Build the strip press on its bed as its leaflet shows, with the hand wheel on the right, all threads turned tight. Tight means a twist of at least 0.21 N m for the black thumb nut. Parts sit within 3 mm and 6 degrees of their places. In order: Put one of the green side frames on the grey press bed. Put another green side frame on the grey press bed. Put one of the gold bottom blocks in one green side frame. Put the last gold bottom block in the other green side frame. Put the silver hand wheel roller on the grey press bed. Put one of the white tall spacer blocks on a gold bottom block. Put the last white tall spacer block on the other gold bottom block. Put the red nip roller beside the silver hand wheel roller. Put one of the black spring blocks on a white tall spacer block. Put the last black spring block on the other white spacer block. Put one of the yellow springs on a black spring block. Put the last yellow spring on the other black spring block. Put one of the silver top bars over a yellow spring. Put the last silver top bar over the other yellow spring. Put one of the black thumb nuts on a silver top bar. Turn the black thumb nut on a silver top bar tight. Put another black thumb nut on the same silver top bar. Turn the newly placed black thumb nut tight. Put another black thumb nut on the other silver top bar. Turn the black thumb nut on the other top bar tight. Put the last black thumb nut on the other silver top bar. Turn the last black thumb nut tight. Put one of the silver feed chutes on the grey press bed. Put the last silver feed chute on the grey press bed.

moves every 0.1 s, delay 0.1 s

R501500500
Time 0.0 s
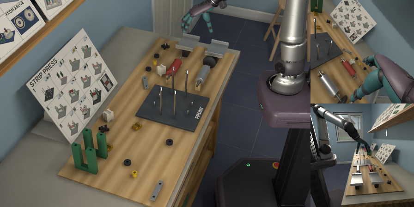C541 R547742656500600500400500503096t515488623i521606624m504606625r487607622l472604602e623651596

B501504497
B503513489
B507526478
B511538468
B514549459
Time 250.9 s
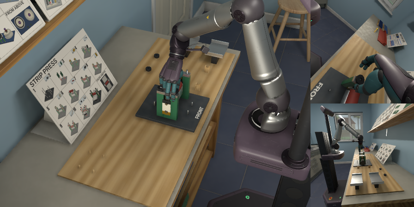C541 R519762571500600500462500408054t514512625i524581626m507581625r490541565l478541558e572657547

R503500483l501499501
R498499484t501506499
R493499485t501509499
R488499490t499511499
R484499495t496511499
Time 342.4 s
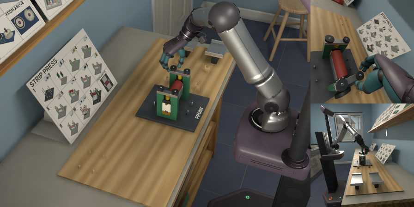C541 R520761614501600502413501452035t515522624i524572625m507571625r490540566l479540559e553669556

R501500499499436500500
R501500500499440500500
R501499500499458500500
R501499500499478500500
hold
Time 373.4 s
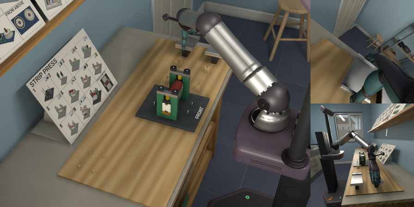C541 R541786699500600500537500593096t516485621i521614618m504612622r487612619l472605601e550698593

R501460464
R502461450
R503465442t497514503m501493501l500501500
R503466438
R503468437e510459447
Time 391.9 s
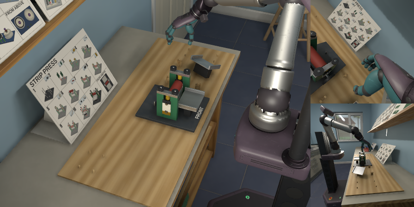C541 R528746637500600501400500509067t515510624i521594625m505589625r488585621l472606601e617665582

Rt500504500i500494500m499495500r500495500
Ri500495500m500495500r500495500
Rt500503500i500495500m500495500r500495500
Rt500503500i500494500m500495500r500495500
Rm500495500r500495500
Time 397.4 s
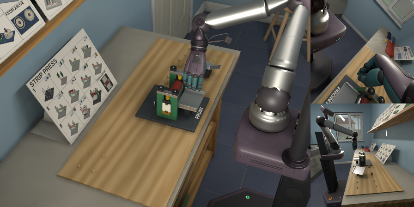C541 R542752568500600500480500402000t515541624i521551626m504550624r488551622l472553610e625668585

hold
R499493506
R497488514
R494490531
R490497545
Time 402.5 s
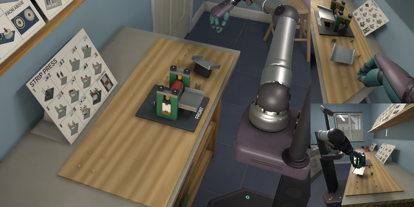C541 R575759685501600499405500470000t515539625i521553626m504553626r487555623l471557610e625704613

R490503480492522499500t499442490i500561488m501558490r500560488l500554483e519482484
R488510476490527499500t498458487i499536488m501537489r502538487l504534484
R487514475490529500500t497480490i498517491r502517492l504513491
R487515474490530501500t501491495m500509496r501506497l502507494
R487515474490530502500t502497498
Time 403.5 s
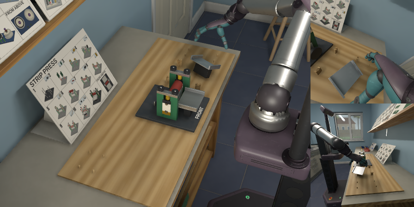C541 R563769663484595473415500552096t515473614i521621614m504622615r487622612l471618591e637684596

R490519476493526506500
R493521482495519505500
R495521488497512503500
R498515495
hold
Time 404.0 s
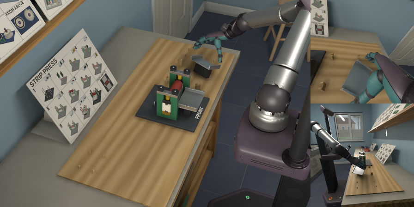C541 R560778656470591472432500573096t515473614i521621614m504622615r487622612l471618591e640683593

R500502499
hold
hold
R500505499
R500511499500499500500
R500517499
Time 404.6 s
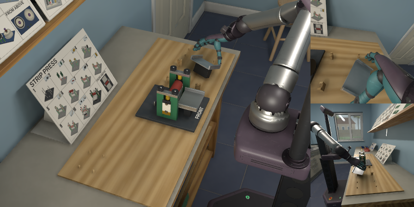C541 R560779656470591473432500573096t515473614i521621614m504622615r487622612l471618591e640683594

R500519499
R500518499
R500515499
R500509499
hold
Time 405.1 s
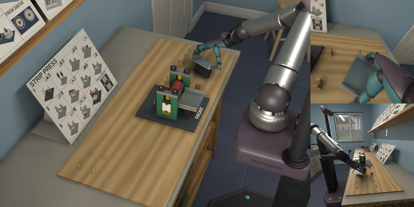C541 R560787657471591472431500572096t515473614i521621614m504622615r487622612l471618591e641689598

hold
Rt500502502i500494504m500495504r500495504l500495505
Rt500505504
Rt500505503i500494504m500495504r500495504l500495504
Ri500500499m500494504r500494504l500495504
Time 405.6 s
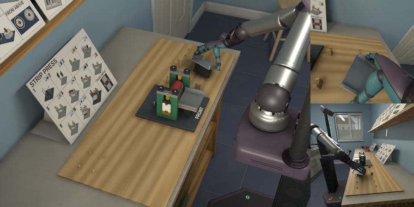C541 R560787657471591472431500572096t515477617i521617617m504617619r487617616l472613596e641689598

Ri500501499m500494503r500494503l500495504
Rt500501500m500494503r500494503l500495504
Rt500502502m500499500r500499500l500496503
Rt500503502m500501499l501493504
Rt500503502
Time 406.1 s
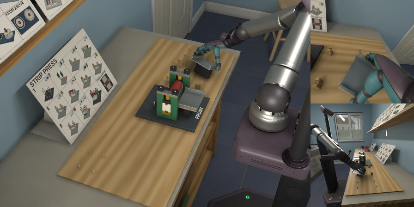C541 R560787657471591472431500572096t515479619i521618616m504612622r487612619l472607601e641689598

Rt500505503
Rt500507502i500497501m500498501l500504497
Rt501513503i500494502m500496501r500499500
R499500499t500517504i500492504m500494502
Rt500514503i500494503m500493502r500497501
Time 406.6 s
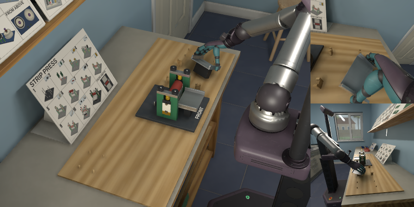C541 R560787656471591472431500572096t515486621i521615617m504613621r487613618l472607600e641689598

hold
hold
R500490499
R500479499t499512503
R500462500
R499449499
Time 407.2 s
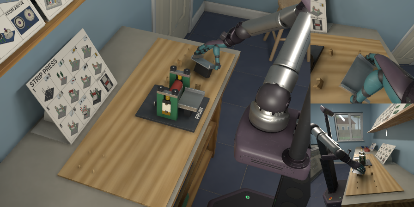C541 R560784656471591472431500572096t515486621i521615618m503613622r487613618l472607600e640686595

R498437498501498499500
R495432495501496499500
R487433489502489498500
R480439484503482497500e488482485
R472450479504476497500e488490495
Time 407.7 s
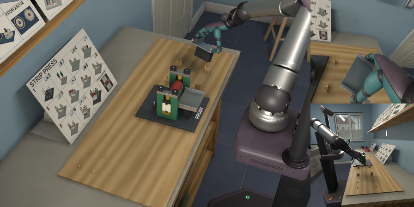C541 R557758655474593472426500567096t514486621i521615618m503613622r487613618l472607600e635672585

R469462476504473497500
R467474474505472497500
R467481473506471497500
R467487473506471498500i499496501m501494501r501497501
R467489473506471498500
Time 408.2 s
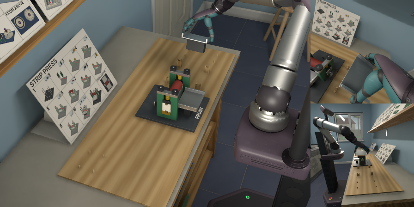C541 R544744644491596472405500532096t514486621i521615618m503613622r487613618l472607600e629672587

R468491473506471499500
R468490472507471500500
R468491472507471500500
R468491472507471501500
R468491472506472501500
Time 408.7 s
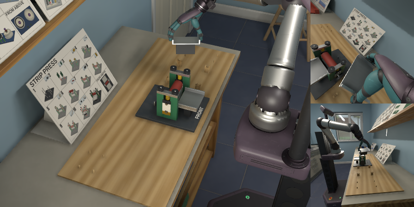C541 R532741634502598480400501493096t514486621i521614618m504613622r487613618l472607600e623674592

R469491472506472502500
R469490472506472502500
R470491472506471503500
R469490472506471504500
R470492473505471504500t500513503r500496502
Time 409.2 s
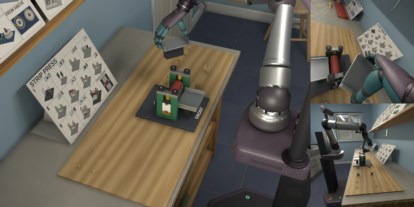C541 R517737622506600492414501448096t514486621i521614618m504613622r487612618l472607600e610678599

R470494473505471504500
R471498473505472505500
R472504473505473505500i500497502r500495502e470517512
R473510475504474505500e470519512
R477518478503477504500
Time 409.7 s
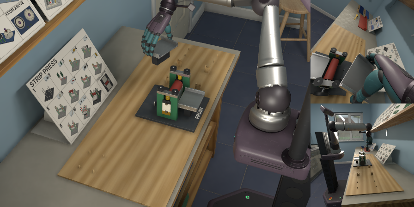C541 R504737611501600501443502418096t515486621i521615618m504613622r487612619l472607600e597684604

R481524483502481504500
R487530487501487503500
R491534491501491503500
R496537494
R498538496500497501500
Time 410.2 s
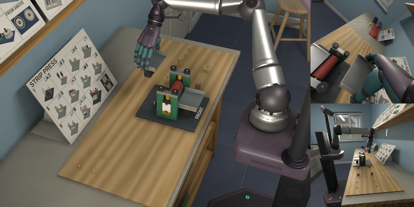C541 R497748606496600503463502407096t515486621i521615618m504613622r487612619l472607600e590690607

R500538498t498512503r501494502
R501538499
R501538499
R501537499
R501533499
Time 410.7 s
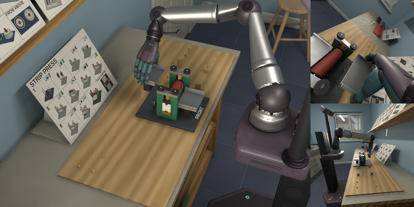C541 R496767605495600503466501406096t515485621i521615618m504612622r487612619l472607600e588698612

R501528499
R501517499
Rt497513503m501495501
hold
hold
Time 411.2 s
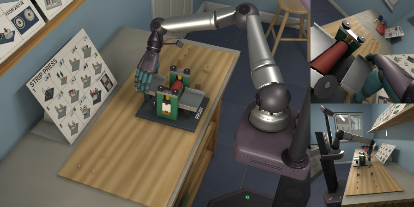C541 R496776605495600503466501406096t515485621i521615618m504612622r487612619l472607600e588701613

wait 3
R501498500
hold
hold
R506499497
R511499495e509500502
R516499493499500499500
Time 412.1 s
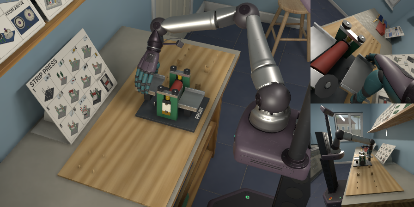C541 R497776605495600503466501406096t514485621i521615618m504613622r487612619l472607600e589701613

R517499494
R515500494t499514503i501497501m500495501
R512500495499500500500
hold
hold
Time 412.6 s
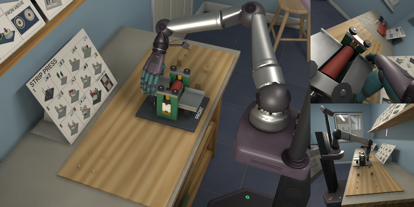C541 R503777603496600502466500406096t514486621i521615618m504613622r487612619l472607600e594700614

R501499499
hold
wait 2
R500501499
R500503499500499499500
R500505499
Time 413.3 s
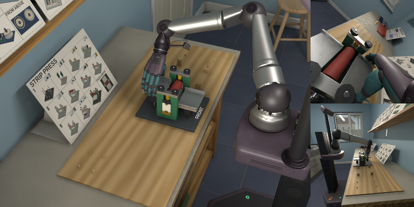C541 R503777602496600502466500406096t514486621i521615618m504613622r487612619l472607600e594700614

R500505499
hold
R501501499
hold
hold
hold
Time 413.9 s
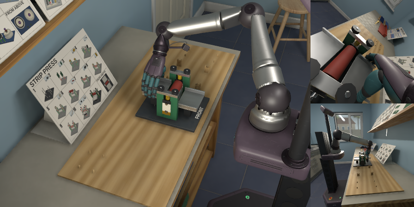C541 R503779602497600502467500406096t514486621i521615618m504613622r487612619l472607600e593701614

R501504499500501500500
R500509499
R501512499t500514503i499498501
R500510499
hold
hold
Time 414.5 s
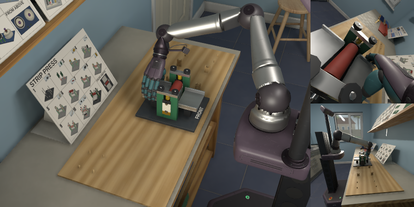C541 R503783602497600501466500406096t515486621i521615618m504613622r487612619l472607600e593703615

R501499500
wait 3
R501500499t498510503m500495501r500496501
Rt499503501i500499500m500498500r500499501
Rt500499499i500501499m500501499r500501499l500501499
Rt500497499i500504498m500504498r500503498l500503498
Rt502495497i500506496m500505496r500503497l500505496
Rt504489495i500507495m500508495r500508494l500509493
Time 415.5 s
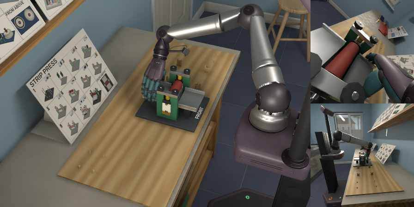C541 R503784602497600501466500406096t515483620i521618616m504615620r487614617l472609598e593703615

R500499499t501491495i500502498m500505496r500507495
Rt498494497i500499501
Rt497498498
Rl500501499
hold
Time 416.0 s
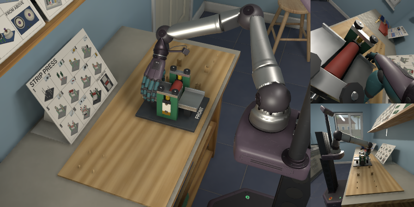C541 R503784602497600501466500406096t516473615i521621615m504621616r487621612l472617592e593703615

hold
R501489499
R501477499
R499461500
R498451501
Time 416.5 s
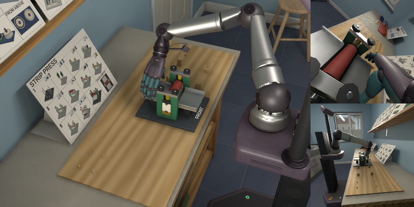C541 R503778602497600502466500406096t515473614i521620615m504621616r487622612l472618591e593700614

R494443502
R493439502
R491439502
R492442502e493485490
R494454502
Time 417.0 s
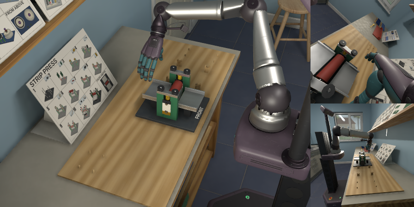C541 R500752604497600502466500406096t515473614i521620615m504621616r487622612l472618591e592691608

R496466502
R498481501
hold
hold
hold
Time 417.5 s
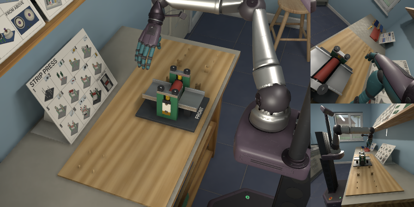C541 R498744604497600501466500406096t515473614i521620615m504621616r487622612l472618591e591689607

hold
hold
hold
hold
hold
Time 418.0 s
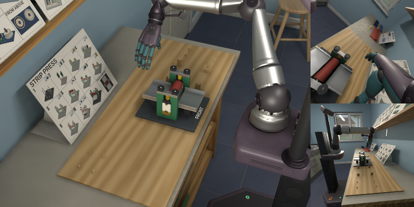C541 R498744604497600502466500406096t515473614i521620615m504621616r487622612l472618591e591689607

hold
hold
hold
hold
hold
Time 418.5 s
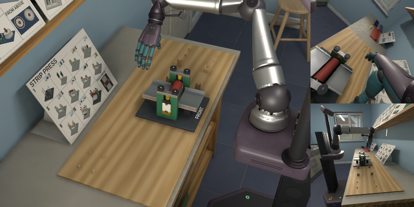C541 R498744604497600502466500406096t515473614i521620615m504621616r487622612l472618591e591689607

done
